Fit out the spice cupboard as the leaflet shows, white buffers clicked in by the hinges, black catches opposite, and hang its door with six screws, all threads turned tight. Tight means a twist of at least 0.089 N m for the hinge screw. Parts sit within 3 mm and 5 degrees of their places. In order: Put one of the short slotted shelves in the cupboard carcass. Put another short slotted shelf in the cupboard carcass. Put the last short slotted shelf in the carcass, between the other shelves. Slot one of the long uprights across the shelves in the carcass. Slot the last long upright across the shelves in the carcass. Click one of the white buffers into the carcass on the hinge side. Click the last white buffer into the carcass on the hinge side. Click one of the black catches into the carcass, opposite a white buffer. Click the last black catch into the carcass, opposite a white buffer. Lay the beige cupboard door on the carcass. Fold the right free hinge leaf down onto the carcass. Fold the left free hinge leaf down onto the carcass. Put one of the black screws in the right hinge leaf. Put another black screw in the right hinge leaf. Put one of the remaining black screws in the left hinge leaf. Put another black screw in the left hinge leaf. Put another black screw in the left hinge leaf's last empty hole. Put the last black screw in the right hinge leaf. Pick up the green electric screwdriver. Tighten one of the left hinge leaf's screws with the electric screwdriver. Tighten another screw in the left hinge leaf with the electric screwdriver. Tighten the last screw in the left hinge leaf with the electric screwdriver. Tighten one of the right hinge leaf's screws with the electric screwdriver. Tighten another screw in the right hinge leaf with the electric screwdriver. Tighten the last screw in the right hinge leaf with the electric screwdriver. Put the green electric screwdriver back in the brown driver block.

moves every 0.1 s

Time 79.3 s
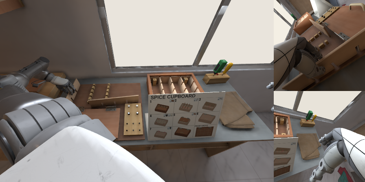C548 R618572310500600500565500576104t509490633i525612635m507613635r489613631e644557220 L371655385510599500401510500010t516464634i526438636m507437635r489456571e375575317 E541548

Lt501496500i500506499m500505500
Lt501496500i500506499m500505500
Lt500501500i500501499m500505500
Lt500499500i499502500m500503500
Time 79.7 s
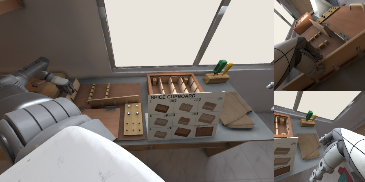C548 R618572310500600500565500576104t509490633i525612635m507613635r489613631e644557220 L371655385510599500401510500007t516465635i526441636m507442636r489456571e375575317 E541548

Lt502477492i497511496m499508495r500500499
Lt506457478i495520490m498516489r500500497
L500497498t509446465i493528484m497524483
L500486498t508449466r500500497
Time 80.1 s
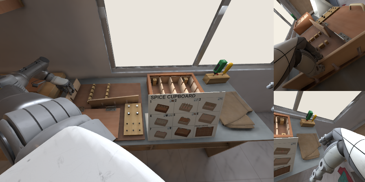C548 R618572310500600500565500576104t509490633i525612635m507613635r489613631e644557219 L371654385510599500401510500002t517461634i526442635m507442635r489456568e375575317 E541548

L500473498t508449466m498525484r500500497
L500461498t508449467r500500497
L501454498t508450467i492529484r500500497e490469494
L503452499t508450467r500499497e492467494
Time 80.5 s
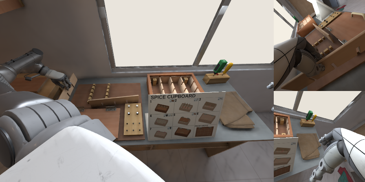C548 R619572310500600500565500576104t509490633i525612635m507613635r489613631e644557220 L371638385510600500400510500002t517460634i526442636m506442635r489456564e371564314 E541548

L507454499500498499500t508450467r500499497e492468492
L521463501500495499500t508450467r500499497e491479485
L536474503500492499500t508450467r500499498e491496480
L547483504500489499500t507450467e491514476
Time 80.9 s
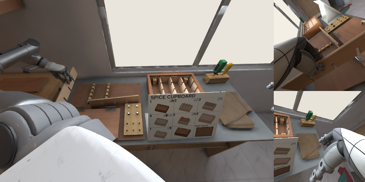C548 R619573310500600500565500576104t509490633i525612635m507613635r489613631e644558220 L382626387510599501401510492002t517460634i526442636m506442635r489454561e367556307 E541548

L552489505500487499500t507450467r500499499e494519481
L554495505500487500500t507450467e496512487
L556495507501487500500t507450467e499511493
L556499506501487499500t507450467
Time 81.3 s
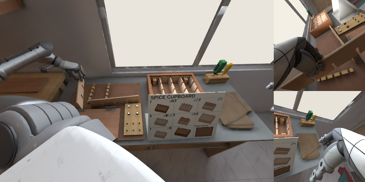C548 R618573310500600500565500576104t509490633i525612635m507613635r489613631e644558220 L404624390509600503404510474002t517460634i526442636m506442635r489454560e364561300 E541548

L557498506501487499500t507450467
L556499505500487499500t507450467e502504505
L556498506501486499500t507450467e504502511
L556498507501486499500t507450467
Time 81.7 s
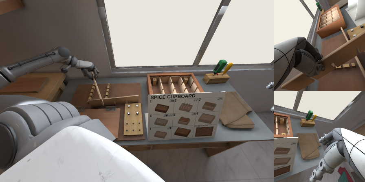C548 R618572310500600500565500576104t509490633i525612635m507613635r489613631e644558220 L427623393509600505411510456002t517460634i526442636m506442635r489454560e365561302 E541548

L557498507501487499500t507450467
L557498506501487499500t507450467
L557498506501487499500t507450467e514487530
L557498506501487499500t507450467e516506530
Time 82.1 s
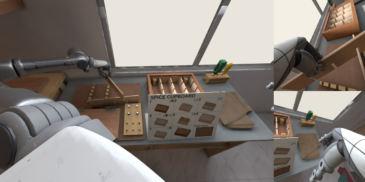C548 R618573310500600500565500576104t509490633i525612635m507613635r489613631e643557220 L450623396508600506420510441002t517460634i526442636m506442635r489454560e369553313 E541548

L557498506501487499500t507450467
L556497507502487500500t507450467
L556498507502486500500t507450467
L557498507501486499500t506450467
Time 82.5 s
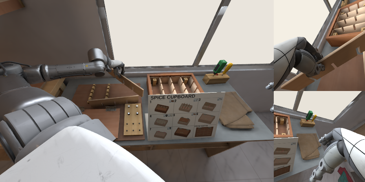C548 R618573310500600500565500576104t509490633i525612635m507613635r489613631e643558220 L473623399507599508433510427002t517460634i526442636m506442635r489454560e378566325 E541548

L557498507501487499500t506450467
L557497507501487499500t506450467
L557497506501487500500t506450467
L557497506501487500500t506450468
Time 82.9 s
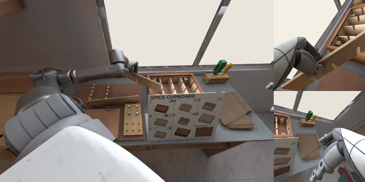C548 R618573310500600500565500576104t509490633i525612635m507613635r489613631e643558219 L496623403505599510448511415002t517460634i526442636m506442635r489454560e396584339 E541548

L557496506501488499500t506450468i492530483
L557497505500488499500t506450468
L556497505500487500500t506450467
L556497505501487500500t506450467
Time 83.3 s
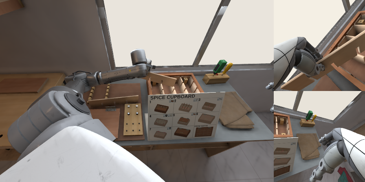C548 R618573310500600500565500576104t509490633i525612635m507613635r489613631e643558219 L519622406503599510465511407002t517460634i526442636m506442635r489454560e422597351 E541548

L556497505501487500500t506450468m498524484
L557497505501487499500t506450468
L556497506501487499500t506450468
L554499506501488500500t506450468
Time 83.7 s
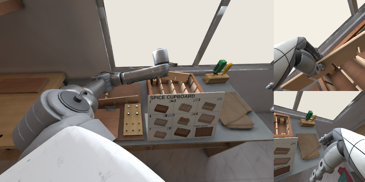C548 R618573310500600500565500576104t509490633i525612635m507613635r489613631e643558219 L543622409502599512483512402002t517460634i526442636m507442635r489454560e451602356 E541548

L551501505500489500500t506450468
L546504504500489500500t506450468e558495499
L540509504501490499500t506450468e550495497
L527515503501493499500t505450468
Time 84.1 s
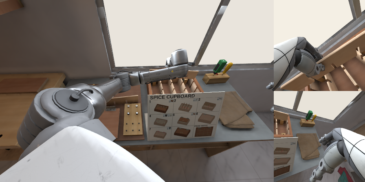C548 R618573310500600500565500576104t509490633i525612635m507613635r489613631e642557219 L561624411500599512497512401002t517460634i526442636m507442635r489454560e475600356 E541548

L514518502t505450468
L503513501t505450468
Lt505450468
Lt505450468
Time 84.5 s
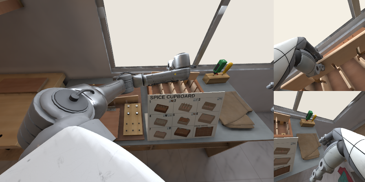C548 R618572310500600500565500576104t509490633i525612635m507613635r489613631e643557219 L564628411500599512499512401002t517460634i526442636m507442635r489454560e480601354 E541548

Lt505450468
Lt505450468
Lt505450468
L498499500500499500500t505450468
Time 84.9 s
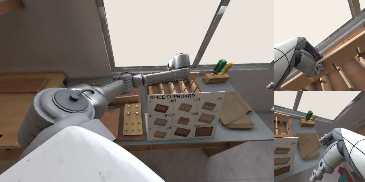C548 R618573310500600500565500576104t509490633i525612635m507613635r489613631e642557219 L563629411500599512499512401002t517460634i526442636m507442635r489454560e479601354 E541548

L498499500t505450468
Lt505450468
Lt505451468
Lt505451468
Lt505451468
L499500500499500498500t505451468
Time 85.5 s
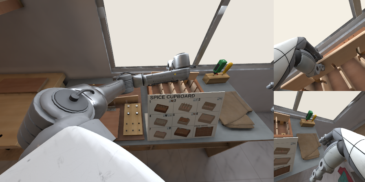C548 R618573310500600500565500576104t509490633i525612635m507613635r489613631e642557219 L563629412500599512499512401002t517460634i526442636m507442635r489454560e480601354 E541548

L499502502498499494500t504451469
L499505502498499493500t504451469m498524485
L499507501t504451469
L499507499t504451469
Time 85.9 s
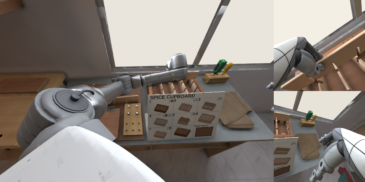C548 R618573310500600500565500576104t509490633i525612635m507613635r489613631e643557219 L564631413507599510501510400002t517460634i526442636m506442635r489454560e478603353 E541548

L498507499t504451468
L497505499t504451468
L497503499t504451468
L498502499500500501500t504451468
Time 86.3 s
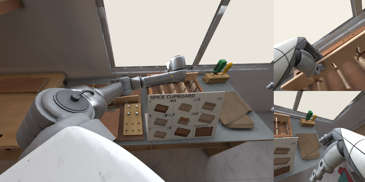C548 R618573310500600500565500576104t509490633i525612635m507613635r489613631e642557219 L563634412506599510501510400002t517460634i526442636m506442635r489454560e477604352 E541548

L500504499500500502500t504451469
L502507499500500502500t504451469
L501512499t504451469
L500511499t504451469
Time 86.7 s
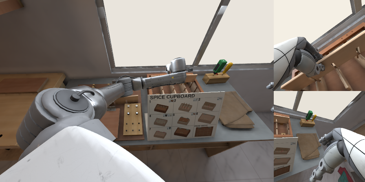C548 R618573310500600500565500576104t509490633i525612635m507613635r489613631e642557219 L563638413504599509501509400002t517460634i526442636m506442635r489454560e478605352 E541548

Lt504451469
Lt504451469
Lt503451469
Lt503451469
L499502499t503451469
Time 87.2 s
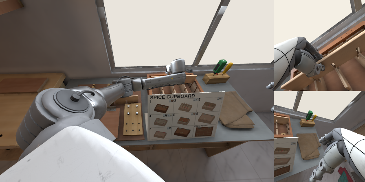C548 R618573310500600500565500576104t509490633i525612635m507613635r489613631e642557219 L563639413504599510501510400002t517460634i526442636m506442635r489454560e478605351 E541548

L499509499t503451469
L499516499t503451469
L499519499t503451469
L499521499501500500500t503451469e503504497
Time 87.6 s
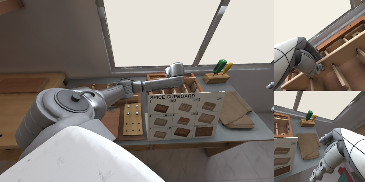C548 R618573310500600500565500576104t509490633i525612635m507613635r489613631e642557219 L563646412504599509501509400002t517460634i526442636m506442635r489454560e479607350 E541548

L499523499t503451469
L499523499t503451469
L499522499t503451469
L499515499t503451469
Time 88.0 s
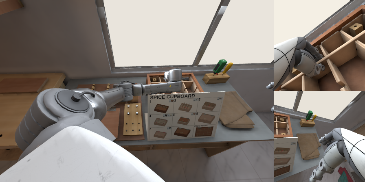C548 R618572310500600500565500576104t509490633i525612635m507613635r489613631e642557219 L564656412504599510501510400002t517460634i526442636m506442635r489454560e479610348 E541548

L499506499t503451469i492530482
Lt502451469
Lt502451469
Lt502451469
L499501500t499472488i496516493m499513493
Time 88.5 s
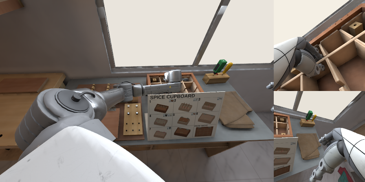C548 R618572310500600500565500576104t509490633i525612635m507613635r489613631e642557220 L564657413504599510501510401002t517460634i526442636m506442635r489454560e479610347 E541548

Lt500499500i500500501m500501500
Lt500501500i500499500m500499500
hold
Lt500500499i500499499m500499499
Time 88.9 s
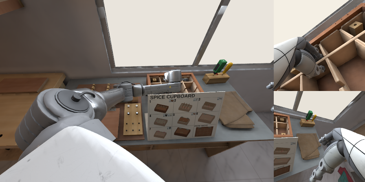C548 R618573310500600500565500576104t509490633i525612635m507613635r489613631e643557220 L564657413504599510501510401006t516463634i526440636m506441635r489454560e479610347 E541548

hold
Lt500503500i500495500m500495500r500500501
Lt499506500i499491499m500492500r500502505
Lt499508500i499490499m500490500r500501506
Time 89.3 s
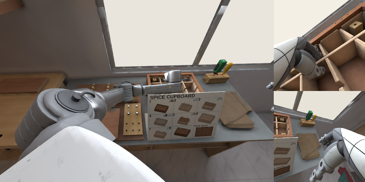C548 R618572310500600500565500576104t509490633i525612635m507613635r489613631e643557220 L564657413504599510501510401017t516467634i526434635m506434635r489455563e479611347 E541548

Lt499504500i500494500r500501506
Lm500497501r500501506
hold
L499492499r500501503
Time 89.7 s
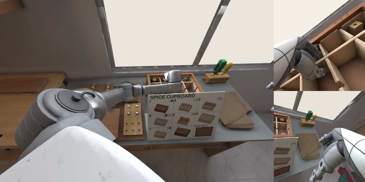C548 R618572310500600500565500576104t509490633i525612635m507613635r489613631e642557220 L563657413504599510501510401024t515470634i526430635m506430636r489456570e479610347 E541548

L499480499
L497467499r500500501
L493459499500501501500e495486512
L485457500499503501500e486485515
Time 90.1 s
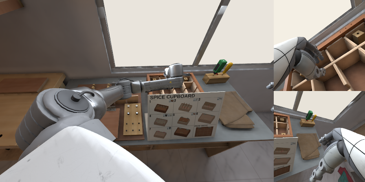C548 R618573310500600500565500576104t509490633i525612635m507613635r489613631e642557220 L562644412503599510500510401024t515470634i526430635m506430636r489456571e477608350 E541548

L474459501499506501500e474487515
L464463501498508501500e464489513
L457466501498509501500e457488512
L454468501498510501500
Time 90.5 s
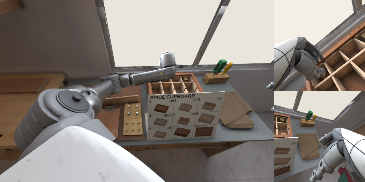C548 R618572310500600500565500576104t509490633i525612635m507613635r489613631e643557219 L547629413503600508488509401024t515470634i526430635m506430636r489456571e462603355 E541548

L452468501498511501500
L452469501498511501500
L451470501498511502500
L451470501498511502500
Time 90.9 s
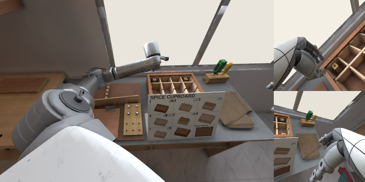C548 R618572310500600500565500576104t509490633i525612635m507613635r489613631e643557219 L528617413503600506473506404024t515470634i526430635m506430636r489456571e442597357 E541548

L451469501498510501500
L451469501498510501500e452471498
L451469501498511501500
L452469501498511501500
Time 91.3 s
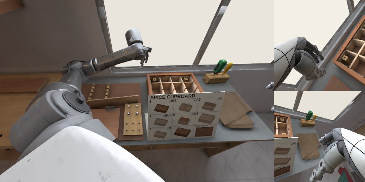C548 R618572310500600500565500576104t509490633i525612635m507613635r489613631e643557219 L508604414502600503458504409024t515470634i526430635m506430636r489456571e421585356 E541548

L452469501498511501500
L453470501498510502500
L454471500499510502500
L461475500499509501500
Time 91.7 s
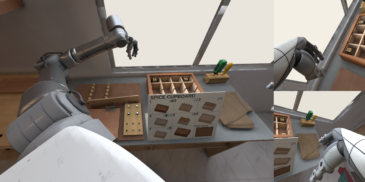C548 R618572310500600500565500576104t509490633i525612635m507613635r489613631e643557219 L489593415500600501445501416024t515470634i526430635m506430636r489456571e404572350 E541548

L470480500499506501500
L482487499499504501500
L492494499
hold
